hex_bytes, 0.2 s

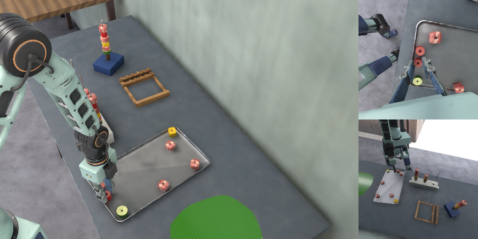R -225 1005 622, 0 100 -1, 46 1 89, 24. Base. Camera 1042, 0 73 68, 100 -1 0

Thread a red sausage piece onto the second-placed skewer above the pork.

7FE80372A80080078FDA1800800800
